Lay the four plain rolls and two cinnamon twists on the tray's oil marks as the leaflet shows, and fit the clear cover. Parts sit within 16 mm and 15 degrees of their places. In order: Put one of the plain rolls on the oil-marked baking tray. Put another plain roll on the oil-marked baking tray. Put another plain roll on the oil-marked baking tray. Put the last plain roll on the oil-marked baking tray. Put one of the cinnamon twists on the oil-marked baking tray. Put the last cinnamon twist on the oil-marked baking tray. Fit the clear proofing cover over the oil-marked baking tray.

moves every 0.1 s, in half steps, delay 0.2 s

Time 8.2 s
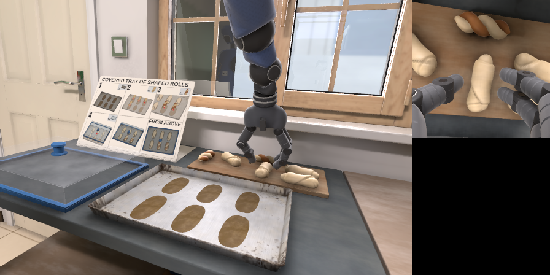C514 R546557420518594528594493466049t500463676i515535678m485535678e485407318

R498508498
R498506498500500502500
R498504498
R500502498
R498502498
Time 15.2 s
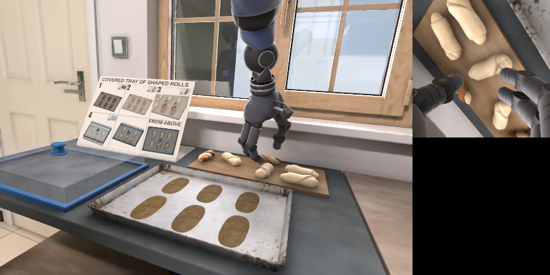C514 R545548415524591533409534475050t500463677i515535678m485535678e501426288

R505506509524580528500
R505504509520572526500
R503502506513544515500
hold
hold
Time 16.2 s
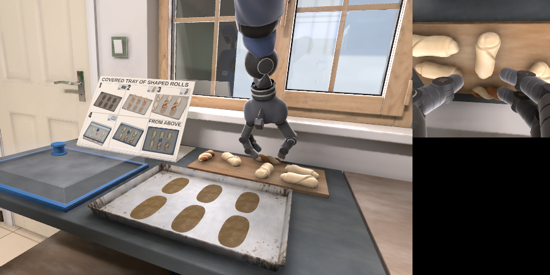C514 R547550418525591534412507547050t500463677i515535678m485535678e503436289

R498532498486500525500t500504500i500496500m500496500
R496528498488500519500t500503499i500498499m500498499
R498524498493500509500t500503500i500497500m500497500
R496514498t500505500i500495500m500495500
hold
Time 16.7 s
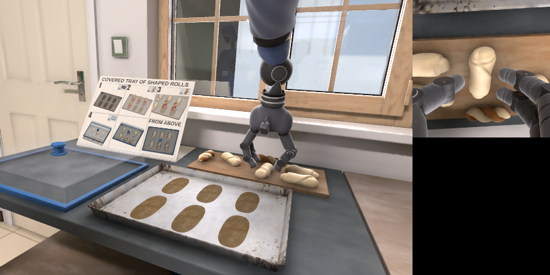C514 R546560418506597522412495547044t500466676i515533678m485533678e503444299

R498498498t500505500i500495500m500495500
Rt500505500i500495500m500495500
Rt500505500i500495500m500495500
R498496498t500499500i500501500m500495500
Rt500499500i500501500m500495500
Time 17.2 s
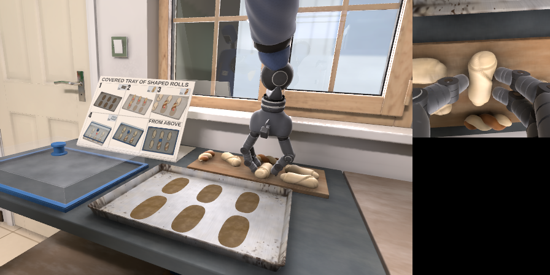C514 R546561418506597522412495547032t500472677i515527678m485525678e503444300

Rm500495500
Rt500503500i500498500m500499500
Rt500506498i500496499m500499499
Rt500508498i500495499m500497499
hold
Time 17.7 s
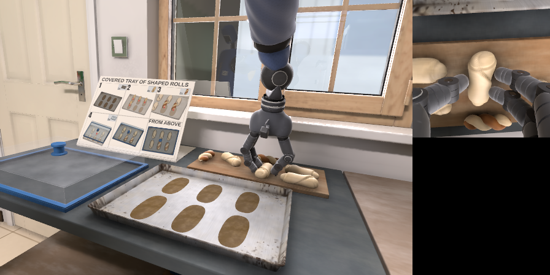C514 R546561418506597522412495547031t500471677i515527678m485522678e503444300

Ri500495498m500495498
Ri500494498
R498490498m500494498
R498466496t500506498i500495499m500495499
R495438489e501496490
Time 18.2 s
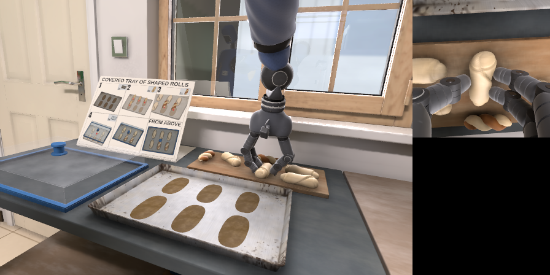C514 R546561418506597522412495547028t500473676i515526678m485522678e503444299

R483422464505496494500t500505498i500496499
R472424437507494489500t500504499i500496499m500497499
R463444416507494487500t500499502i500500501m500500501
R471474441505496490500t500500502i500499501m500498501
Rt500501502i500499502
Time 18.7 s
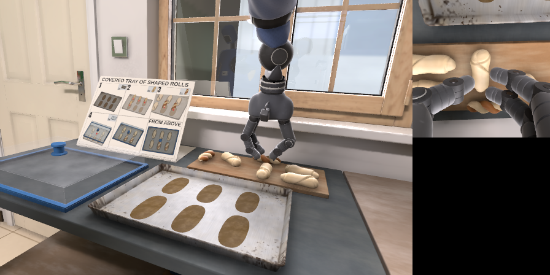C514 R541545407513596526410500544015t500480675i515520676m485516677e502431282

Rt500503501i500497501m500497501
Rt500504500i500496500m500496500
Rt500505500i500495500m500496500
Rt500505500i500495500m500495500
Rt500505500i500495500m500496500
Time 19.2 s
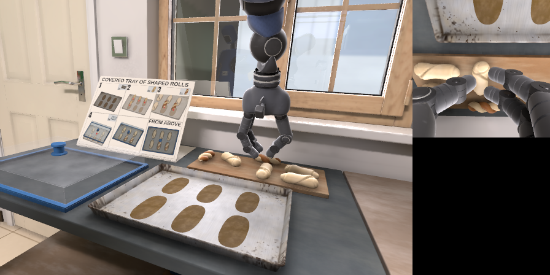C514 R540545405514595527410501543010t500483677i515518678m485513678e502429279

Rt500505500i500495500m500495500
R502500504500500498500t500494500i500504500m500508500
R510502519505496494500t500484500i500514500m500517500
R517504536507494489500t500476500i500522500m500525500
R522508542509492485500t500481500i500519500m500520500
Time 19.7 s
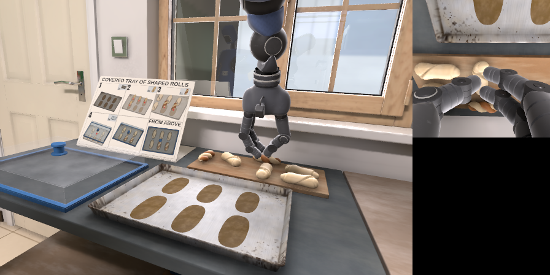C514 R540545405514595527410501543005t500485677i515514678m485512678e502430280

R520516542509492485500
R517518536507494487500
R512516525505496490500
R507506513505498494500
hold
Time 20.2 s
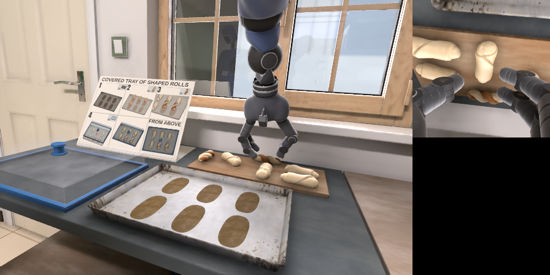C514 R545549416523591534407509537049t500463677i515535678m485535678e503434285

hold
hold
R498498498
R498502498496500504500
R498506498491500507500
